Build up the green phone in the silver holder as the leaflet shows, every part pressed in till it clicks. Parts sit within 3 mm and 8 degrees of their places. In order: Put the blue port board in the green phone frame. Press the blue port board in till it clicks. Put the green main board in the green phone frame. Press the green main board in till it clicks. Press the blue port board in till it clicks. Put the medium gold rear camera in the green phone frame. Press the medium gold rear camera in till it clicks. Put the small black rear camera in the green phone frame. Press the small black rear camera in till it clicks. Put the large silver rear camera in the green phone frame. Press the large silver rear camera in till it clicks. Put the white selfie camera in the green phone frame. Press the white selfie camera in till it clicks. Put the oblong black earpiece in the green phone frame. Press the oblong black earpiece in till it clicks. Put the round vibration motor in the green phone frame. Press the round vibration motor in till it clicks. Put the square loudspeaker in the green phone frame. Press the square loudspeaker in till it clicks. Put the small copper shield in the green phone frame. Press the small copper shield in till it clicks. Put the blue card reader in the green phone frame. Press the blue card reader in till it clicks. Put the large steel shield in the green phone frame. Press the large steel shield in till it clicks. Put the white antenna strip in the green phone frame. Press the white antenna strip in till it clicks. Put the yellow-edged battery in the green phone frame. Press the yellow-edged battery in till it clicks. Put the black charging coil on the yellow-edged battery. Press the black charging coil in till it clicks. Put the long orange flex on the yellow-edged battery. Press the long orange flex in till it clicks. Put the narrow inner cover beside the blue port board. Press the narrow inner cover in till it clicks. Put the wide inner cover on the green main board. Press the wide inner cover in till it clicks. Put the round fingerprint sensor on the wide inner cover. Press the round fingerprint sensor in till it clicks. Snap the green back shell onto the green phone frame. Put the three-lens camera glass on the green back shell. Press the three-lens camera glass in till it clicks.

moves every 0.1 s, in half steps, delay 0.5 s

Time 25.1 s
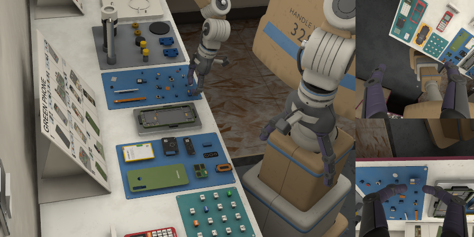C544 R529767565475597496517500402029t500477630i500523630e511662591 L568669404500600500430500572126t500575646i500426647e621595397

R502502500
hold
hold
Rt500506500i500495501
hold
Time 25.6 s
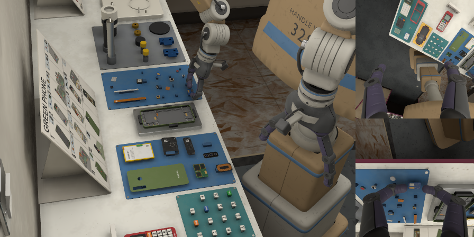C544 R529772564474597495519500402029t500477630i500523630e511665590 L568669404500600500430500572126t500575646i500426647e621595397

Ri500495500
Rt500500499i500498499
Rt500502498i500495497
hold
Rt500503499
hold
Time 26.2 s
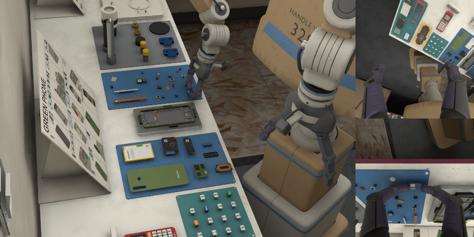C544 R529772564474597495519500402021t500482631i500520631e511665590 L568669404500600500430500572126t500575646i500426647e621595397

hold
R504490499t500502499i500498499
R504482501
R502476500
R501472496i500497499
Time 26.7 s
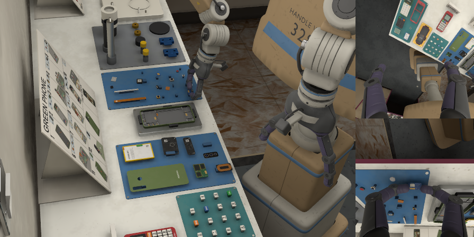C544 R528772564474597495519500402021t500481630i500519630e511665590 L568669404500600500430500572126t500575646i500426647e621595397

R501474478
R500478455
R499482430498500500500
R499486414
R500494410
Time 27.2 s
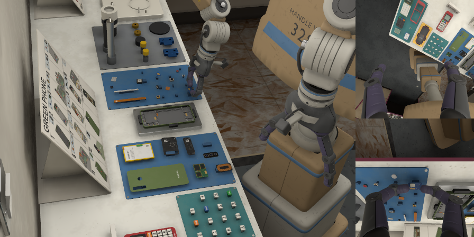C544 R529769564475597495519500402021t500481630i500519630e511663591 L568669404500600500430500572126t500575646i500426647e621595397

R500500418
R499504438
R499504457
R503504476
R505502489
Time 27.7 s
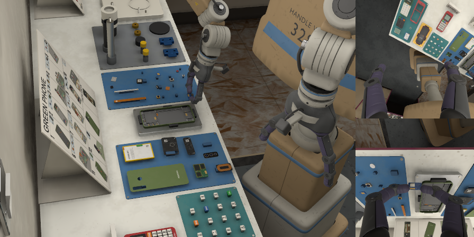C544 R528764549475597494519499402021t500481630i500519631e509664588 L568669404500600500430500572126t500575646i500426647e621595397

hold
hold
hold
hold
hold
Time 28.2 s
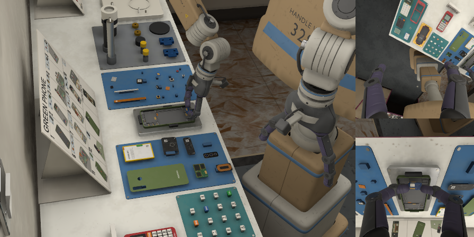C544 R526766535474597494519499402021t500481630i500519631e506669580 L568669404500600500430500572126t500575646i500426647e621595397

R504498501
hold
hold
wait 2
R503498503
R505500503
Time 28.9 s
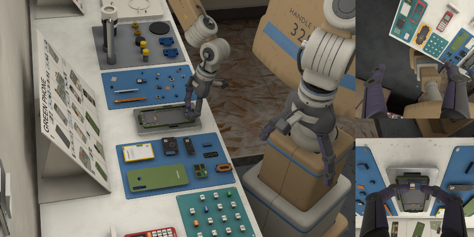C544 R526766535475597494519499402021t500481630i500519631e506670580 L568669404500600500430500572126t500575646i500426647e621595397

hold
R505498503
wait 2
R502504500498498498500
R502512502
R502512502500498498500
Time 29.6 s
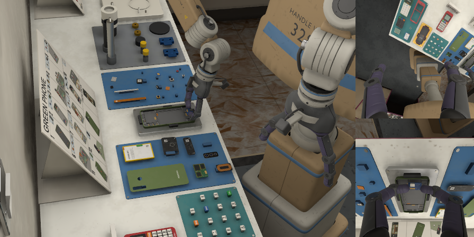C544 R527767535475597494519499402021t500481630i500519631e506670580 L568669404500600500430500572126t500575646i500426647e621595397

R504508501
R502504500
R503502503i500498500
Rt500501500i500499500
Rt500499500i500501500
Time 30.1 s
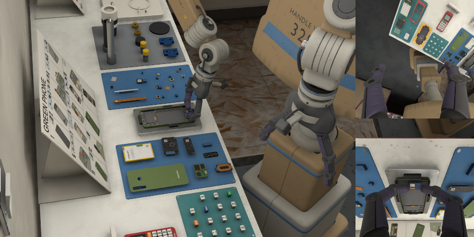C544 R526768535476597494520498402021t500481630i500519631e506670580 L568669404500600500430500572126t500575646i500426647e621595397

Rt500496500i500503499
Ri500504500
Rt500497500i500503500
hold
hold
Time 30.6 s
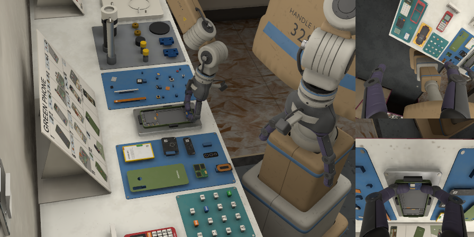C544 R526770536477597494520499402021t500481630i500519631e506671579 L568669404500600500430500572126t500575646i500426647e621595397

hold
R504494501e495496495
R504490501
R502484500
R502480498498500500500t500495500i500505500
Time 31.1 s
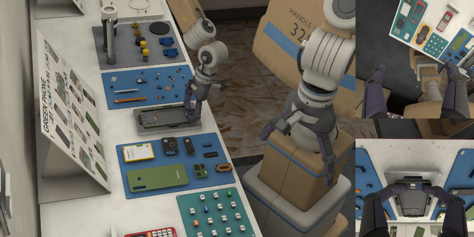C544 R527770536477597494520499402028t500477630i500522631e506671579 L568669404500600500430500572126t500575646i500426647e621595397

R503476486496498491500t500488504i500517509
R502474472492494482500t500484512i500517514
R500472463487494475500t500485514i500516513
R501474457486494470500t500491509
R502480462488494473500
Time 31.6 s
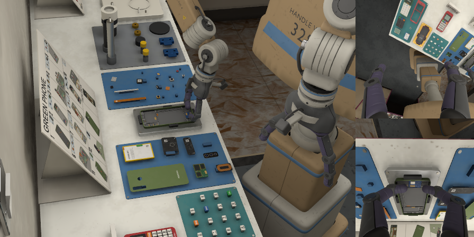C544 R526768535477597494520498402029t500477630i500522631e505669579 L568669404500600500430500572126t500575646i500426647e621595397

R502486472492496480500
R502492482495498487500
R502496490495498493500t500498500
hold
hold
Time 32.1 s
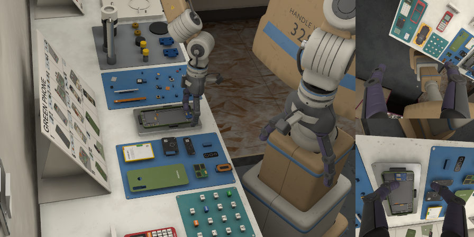C544 R527761526496598483523485404068t500458644i500543645e502663580 L568669404500600500430500572126t500575646i500426647e621595397

hold
hold
hold
hold
hold
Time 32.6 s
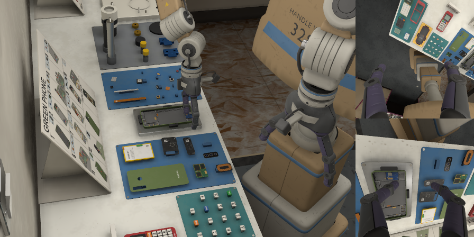C544 R527761523505598479524479405071t500456645i500543646e501660579 L568669404500600500430500572126t500575646i500426647e621595397

R500496498
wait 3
R512508503
R521518505502502500500
R517516506
R508510502500500500500
R503510503
R502512500
R502514500
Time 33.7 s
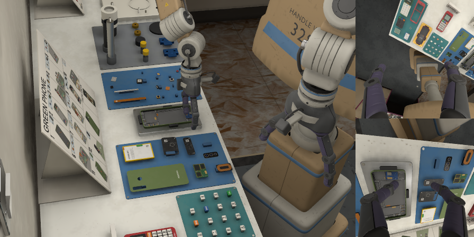C544 R527761523505598479524479405071t500456645i500543646e501661579 L568669404500600500430500572126t500575646i500426647e621595397

R502518498
R502520498
R503520497t500495503
Rt500493504
Rt500492504
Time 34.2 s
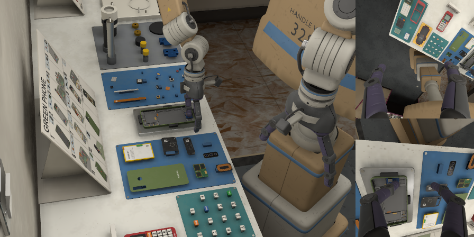C544 R529764524504598481523480405069t500458644i500543646e502663578 L568669404500600500430500572126t500575646i500426647e621595397

Rt500491504
R503520495t500490503
R503518497t500490503
R503512497t500489503
R503502497t500489503
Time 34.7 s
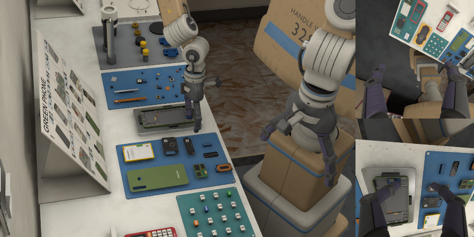C544 R529765524503598483523483404066t500461643i500543646e501664577 L568669404500600500430500572126t500575646i500426647e621595397

R502490498t500488503
R502482498495498497500t500497498i500494492
R505480485496484499500t500508490i500488485
R509482467499468504500i500489486
R511488449500450510500t500512488i500490492
